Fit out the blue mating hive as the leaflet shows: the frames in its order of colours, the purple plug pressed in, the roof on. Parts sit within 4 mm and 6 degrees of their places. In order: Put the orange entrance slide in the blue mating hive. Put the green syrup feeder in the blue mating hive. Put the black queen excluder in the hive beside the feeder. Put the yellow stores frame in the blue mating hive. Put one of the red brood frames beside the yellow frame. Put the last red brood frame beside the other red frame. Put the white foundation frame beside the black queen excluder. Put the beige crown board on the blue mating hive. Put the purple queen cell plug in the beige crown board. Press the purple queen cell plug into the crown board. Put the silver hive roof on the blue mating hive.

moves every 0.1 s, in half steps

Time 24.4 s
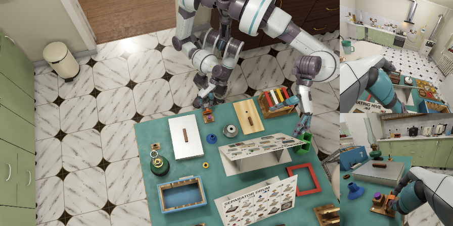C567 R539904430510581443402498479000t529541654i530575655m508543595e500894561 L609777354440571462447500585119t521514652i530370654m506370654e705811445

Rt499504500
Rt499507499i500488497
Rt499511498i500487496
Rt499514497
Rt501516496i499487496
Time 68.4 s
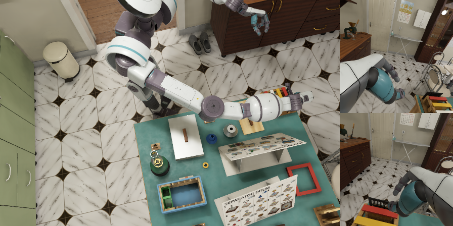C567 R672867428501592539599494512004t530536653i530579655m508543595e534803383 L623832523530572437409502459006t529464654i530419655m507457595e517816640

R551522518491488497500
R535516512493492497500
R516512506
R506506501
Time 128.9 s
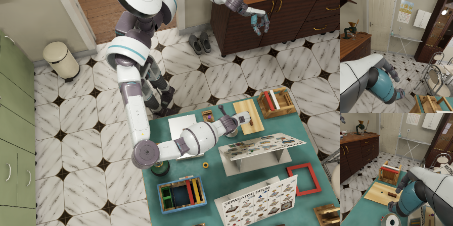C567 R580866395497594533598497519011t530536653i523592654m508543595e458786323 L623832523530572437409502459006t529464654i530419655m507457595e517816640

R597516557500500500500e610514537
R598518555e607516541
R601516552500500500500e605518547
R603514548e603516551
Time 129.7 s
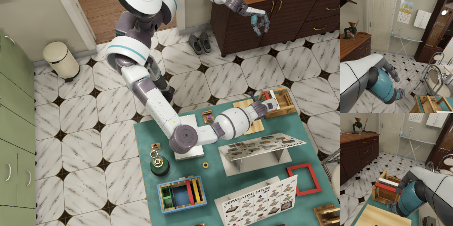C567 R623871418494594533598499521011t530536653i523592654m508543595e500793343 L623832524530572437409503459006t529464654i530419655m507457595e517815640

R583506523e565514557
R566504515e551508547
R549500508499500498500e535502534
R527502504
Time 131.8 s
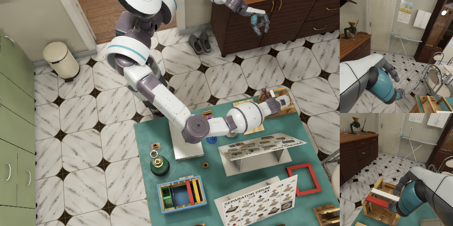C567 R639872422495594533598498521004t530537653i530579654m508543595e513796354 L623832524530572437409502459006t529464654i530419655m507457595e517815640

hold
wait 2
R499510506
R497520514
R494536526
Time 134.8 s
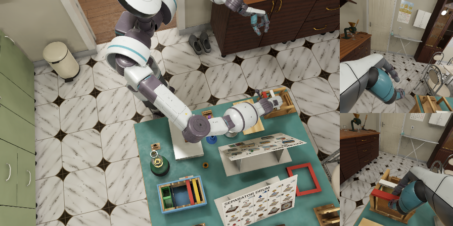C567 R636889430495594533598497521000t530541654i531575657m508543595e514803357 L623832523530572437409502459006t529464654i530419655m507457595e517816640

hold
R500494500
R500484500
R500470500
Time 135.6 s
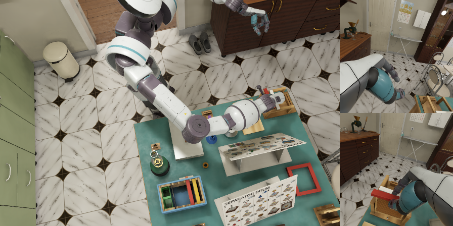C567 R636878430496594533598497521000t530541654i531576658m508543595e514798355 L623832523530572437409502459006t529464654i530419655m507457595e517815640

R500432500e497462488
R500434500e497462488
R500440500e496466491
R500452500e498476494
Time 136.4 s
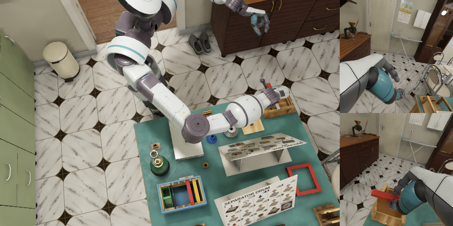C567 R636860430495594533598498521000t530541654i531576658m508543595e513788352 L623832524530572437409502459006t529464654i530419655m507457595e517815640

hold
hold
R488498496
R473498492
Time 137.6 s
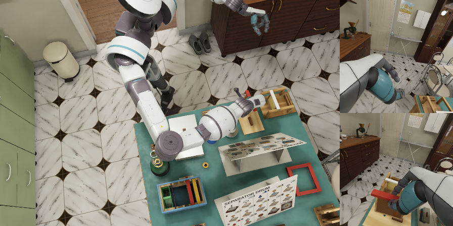C567 R599858416498594533598495520000t530541654i531576658m508543595e482784331 L623832524530572437409502459006t529464654i530419655m507457595e517815640

R399490443501502502500
R399490440e387488458
R400488438502500499500e384486465
R402488434e380488470
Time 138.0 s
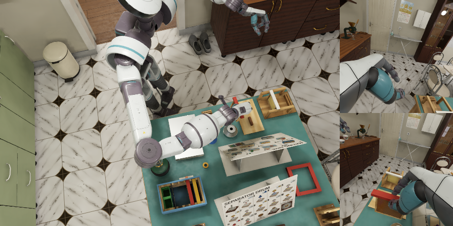C567 R581856405499594533598494519000t530541654i531576658m508543595e459782322 L623832523530572437409502459006t529464654i530419655m507457595e517815640

R405488432e378492477
R408486429500500500500e378492484
R409486426500502500500e375490491
R409490424e377492497
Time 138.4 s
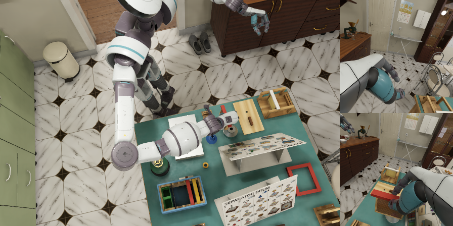C567 R559854389501594534598493518000t530541654i531576658m508543595e434780319 L623832523530572437409502459006t529464654i530419655m507457595e517815640

R413488421502500499500e380494504
R414488420502500499500e383490509
R415490418
R418488415500500500500
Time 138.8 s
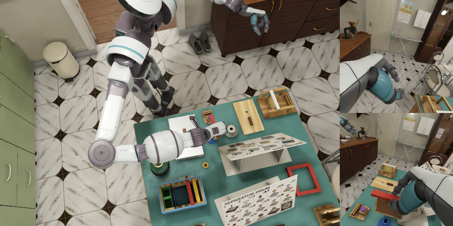C567 R542851373502594534598492517000t530541654i531576658m508543595e409779321 L623832523530572437409502459006t529464654i530419655m507457595e517816640

R423488412500500500500
R425492411502502499500
R427494407
R429494406
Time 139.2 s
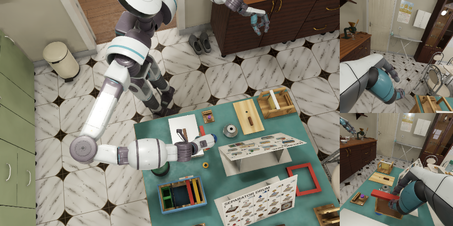C567 R528850358504594535598490516000t530541654i531576658m508543595e389777327 L623832524530572437409502459006t529464654i530419655m507457595e517815640

R432494404500500500500
R435496401
R439498399501502497500
R442500397
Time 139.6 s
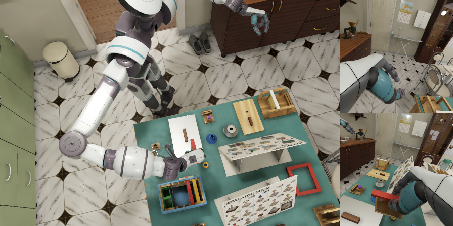C567 R513849336506593535598488515000t530541654i532576658m508543595e377776332 L623832524530572437409502459006t529464654i530419655m507457595e517815640

R445502395e473508514
R450504394500500500500
R457508391
R462512391500502500500
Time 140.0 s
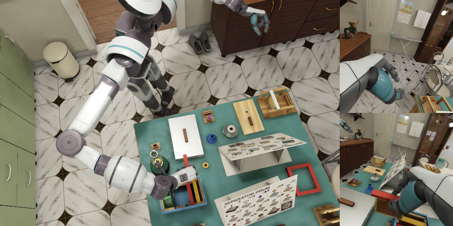C567 R503850314507593535598487515000t530541654i532576658m508543595e374778334 L623832524530572437409502459006t529464654i530419655m507457595e517815640

R469516390
R476518393500500500500
R485520404500500500500
R491518419
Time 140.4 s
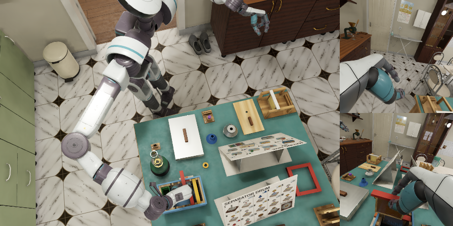C567 R498853294508593536598486514000t530541654i531576658m508543595e379778331 L623832523530572437409502459006t529464654i530419655m507457595e517815640

R495516443
R497510463
R500504483
hold
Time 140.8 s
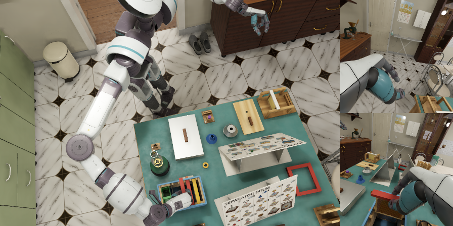C567 R498855287508593536598486514000t530541654i531576658m508543595e384778329 L623832523530572437409502459006t529464654i530419655m507457595e517815640

R500500500499500498500
R500500500
hold
hold
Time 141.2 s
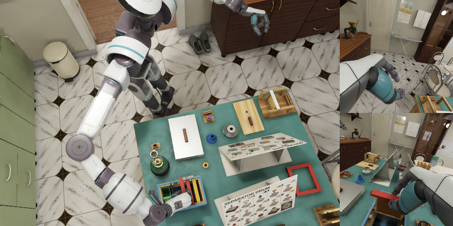C567 R498855287508593535598486514000t530541654i531576658m508543595e384778329 L623832523530572437409502459006t529464654i530419655m507457595e517815640

R500510500
R500522500498502501500
R500536500497502499500
R500542500
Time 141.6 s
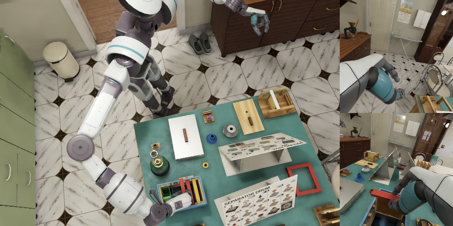C567 R498860287509594534598486514000t530541654i532576658m508543595e385778328 L623832524530572437409502459006t529464654i530419655m507457595e517815640

R498548501497500499500
R500548500494500499500
R500546500
R499546498496502498500
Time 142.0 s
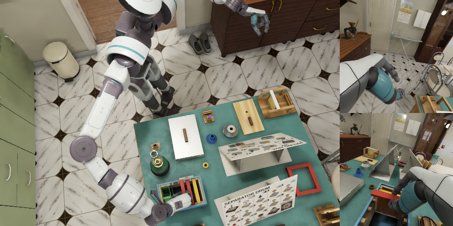C567 R498869287509594532598486514000t530541654i532576658m508543595e387779328 L623832523530572437409502459006t529464654i530419655m507457595e517815640

R499546498497502499500
R500544500496500501500
R500538500497500499500
R498530501
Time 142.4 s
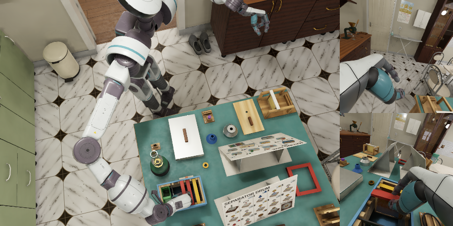C567 R498879287510595531598486514000t530541654i532576658m508543595e390779326 L623832523530572437409502459006t529464654i530419655m507457595e517815640

R498522501
R501514502
R500510500
R499506503
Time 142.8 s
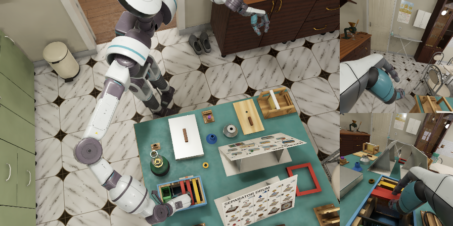C567 R498882287510595530598485514000t530541654i532576658m508543595e392780326 L623832524530572437409502459006t529464654i530419655m507457595e517815640

R499504503
R498502504
R498502501
R500502500503500501500
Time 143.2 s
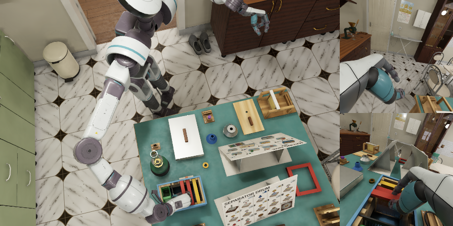C567 R498882287510595530598485514000t530541654i532576658m508543595e392780326 L623832524530572437409502459006t529464654i530419655m507457595e517815640

R500504500506500501500
R502506499506500501500
R501508497
R501510497503500501500
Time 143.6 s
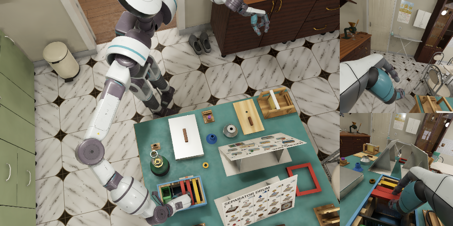C567 R498884287509594533598485513000t530541654i532576658m508543595e394780325 L623832523530572437409502459006t529464654i530419655m507457595e517815640

R499512498504500502500
R502512499
R502508499
hold
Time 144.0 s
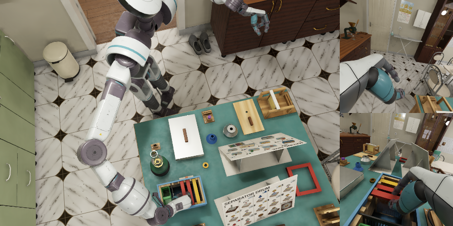C567 R498886287509593535598486513000t530541654i532576658m508543595e396781324 L623832523530572437409502459006t529464654i530419655m507457595e517815640

hold
hold
hold
Rt503492500i498506500
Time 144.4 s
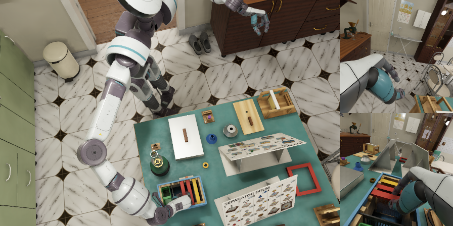C567 R498886287509593535598486513000t530541654i531576658m508543595e396781324 L623832524530572437409502459006t529464654i530419655m507457595e517815640

Rt505486499i496509500
Rt507485498i495509500
Rt503492499i495508499
Rt498502501i498508500
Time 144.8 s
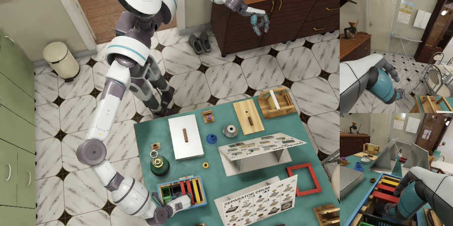C567 R497885287509593535598486513014t536527652i526581656m508543595e396781325 L623832524530572437409502459006t529464654i530419655m507457595e517815640

Rt496507501i502509499
Ri505508500
Ri505507499
Ri505502499
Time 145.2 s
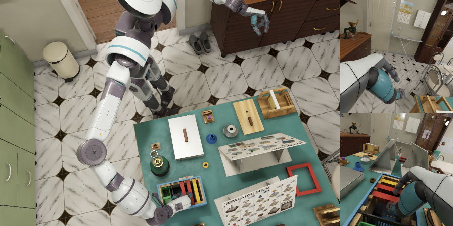C567 R497886287509593535598486513009t532534653i531583654m508543595e396781325 L623832523530572437409502459006t529464654i530419655m507457595e517815640

Ri504498499
Ri502494501
Rt500501500i498492500
Ri497495501
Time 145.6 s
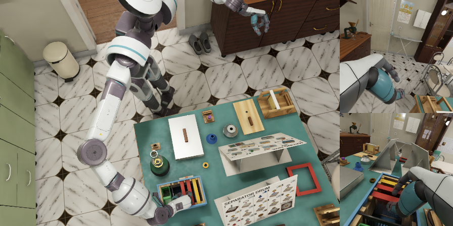C567 R498886287509593535598486513005t532535653i532577654m508543595e396781324 L623832524530572437409502459006t529464654i530419655m507457595e517815640

Rt499501500i497500500
Rt498501500i499503500
hold
hold
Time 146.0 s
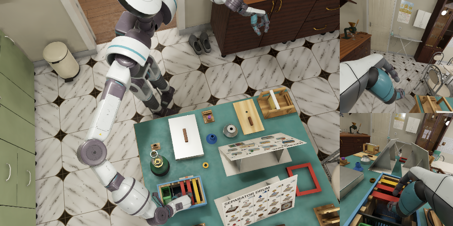C567 R498886287509593535598486513005t530535653i530579654m508543595e396781324 L623832524530572437409502459006t529464654i530419655m507457595e517815640

R499488498
R497476499t499500500
R498460501502500499500
R499454503
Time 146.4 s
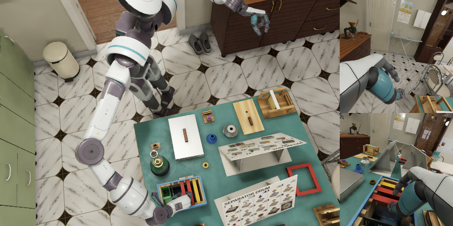C567 R497880287509593535598486513005t530536653i530579654m508543595e394780325 L623832523530572437409502459006t529464654i530419655m507457595e517815640

R501456502
R502466499
R502482499
hold
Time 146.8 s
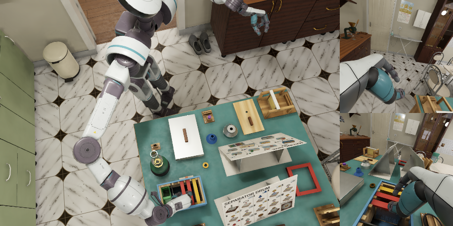C567 R498874287509593535598486513005t530536653i530579654m508543595e391779326 L623832524530572437409502459006t529464654i530419655m507457595e517815640

hold
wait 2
Rt499499501i499503501
Rt498488503i498515504m500502500
Rt495471503i495533503m501505499
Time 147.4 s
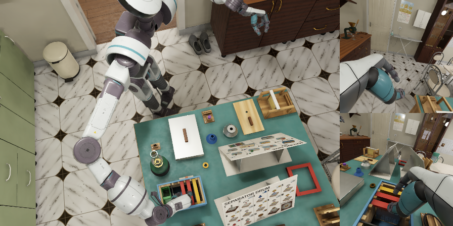C567 R498874287509593535598486513018t528529655i529589657m508544595e391779326 L623832524530572437409502459006t529464654i530419655m507457595e517815640

Rt494461499i494538499m501507501
Rt494463496i493534495m501507501
Ri496519495m500506500
Rm500504498
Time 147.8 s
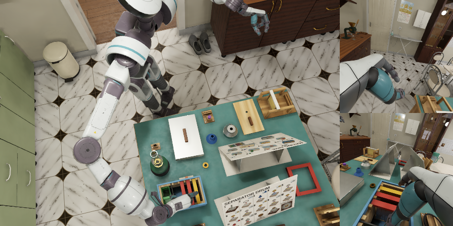C567 R498874287509593535598486513082t522487652i522627654m509553595e391779326 L623832524530572437409502459006t529464654i530419655m507457595e517815640

hold
hold
Rt500499500
hold
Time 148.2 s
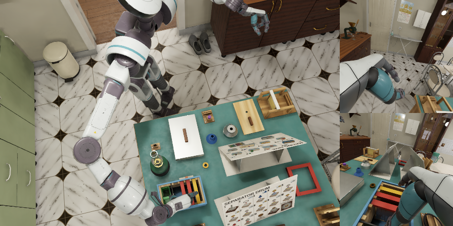C567 R498874287509593535598486513084t521486652i522626654m509554593e391779326 L623832524530572437409502459006t529464654i530419655m507457595e517815640

hold
R497492509t500509502i499496501
R495482521t500512502i499493501e471504510 Le498500501
R491466537498500501500t500512501i500491500
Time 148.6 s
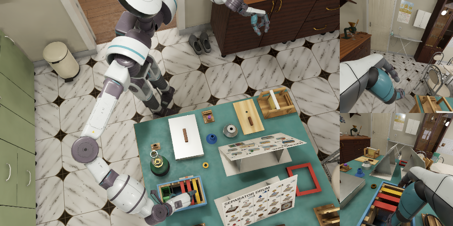C567 R497872289509593535598486513070t521496654i521618656m509554593e388779327 L623832523530572437409502459006t529464654i530419655m507457595e517815640

R493454553t500509500i500492499
R497450577498498501500t500509499
R507448592498498501500t500510500i500495499
R523454601499498503500t500510499i500493500
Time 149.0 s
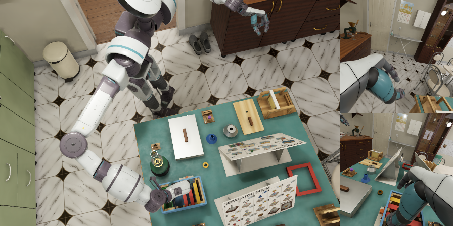C567 R497862305507594533598487514054t522507653i521610654m509554593e377778332 L623832524530572437409502459006t529464654i530419655m507457595e517815640

R535462605499498503500t500510494i500490496
R546474604499498503500t502511486i501489490
R554480604498498501500t502510483i502490485e503498498
R561488601498498501500t502506487i503491485e518500490
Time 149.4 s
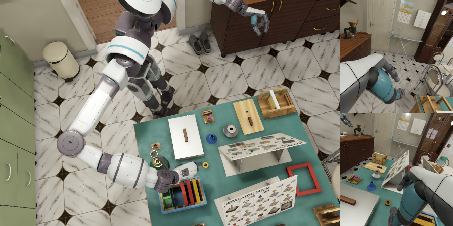C567 R507857326505595532598490515032t524522638i523595642m509554593e374777334 L623832524530572437409502459006t529464654i530419655m507457595e517815640

R566492598498498501500t501506493i502492491e536500482
R568500596499498503500t500508497i501491496e548500477
R573500593t500510498i501490499e556502476
R576504591500498500500t500508499i501494499e566506472
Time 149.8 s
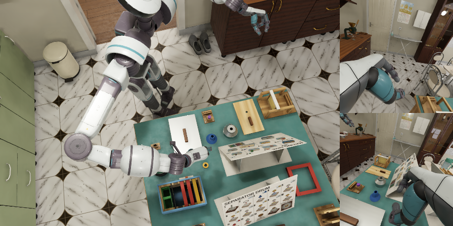C567 R521857345503595531598491516017t524531633i526583635m509554593e383777329 L623832524530572437409503459006t529464654i530419655m507457595e517815640

R577510588499498503500i500496500
R580504586t500499500i500498500
R582510585498500501500t500499500
R583514584t500501500
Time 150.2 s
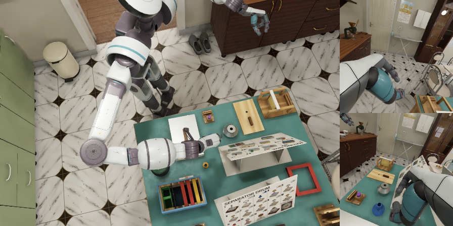C567 R538859363501595530598493517014t524533633i526581635m509554593e400779323 L623832524530572437409502459006t529464654i530419655m507457595e517815640

R586514580498498501500t501500500i500498500e605512480
R586516577t501504499i501495499m500500497e612508484
R589514577497500499500t500502500i500501500m499500500
R589518575496500501500i500502500
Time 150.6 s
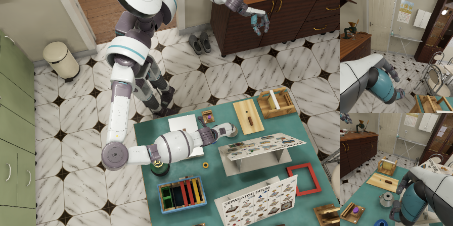C567 R553861376500595530598495518010t525536633i526578635m509554592e422781320 L623832523530572437409502459006t529464654i530419655m507457595e517816640

R591516574m500500501
R593518570498498501500
R592518568e621510514
R595516566498500501500e621508522
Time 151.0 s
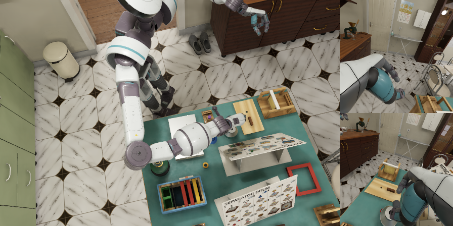C567 R572865391498596529598496519011t524536633i526581635m509554593e447784320 L623832524530572437409502459006t529464654i530419655m507457595e517815640

R597516565497500499500e620508527
R597520565
R599520561497500499500
R601516557498500501500
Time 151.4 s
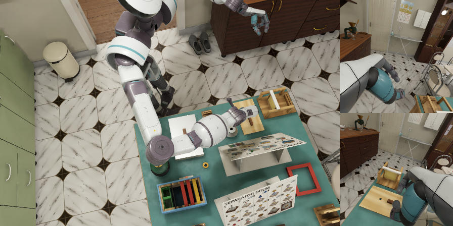C567 R595868406497596527598498520011t524536633i526581635m509554593e472786327 L623832524530572437409502459006t529464654i530419655m507457595e517815640

R602516554497500499500e610512551
R604516553497500499500e606510556
R605514552497500499500e604512560
R607514548e600516565
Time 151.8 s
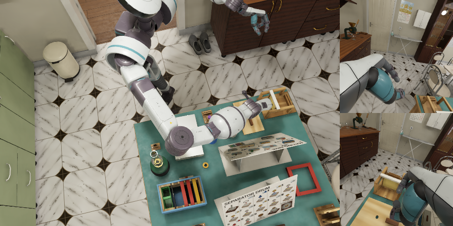C567 R616871417495596526598499521011t524536633i526581635m509554593e494789337 L623832524530572437409502459006t529464654i530419655m507457595e517815640

R607516543497500499500e594518571
R610508537497500499500e589516575
R607508533497500499500e584516578
R594510528
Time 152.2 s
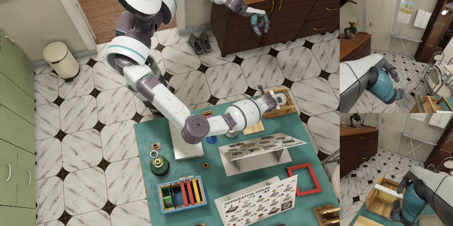C567 R637874425494597525598501521011t524536633i526581635m509554593e513792352 L623832524530572437409502459006t529464654i530419655m507457595e517815640

R580506521
R558500511
R538502506497500499500
R518502502
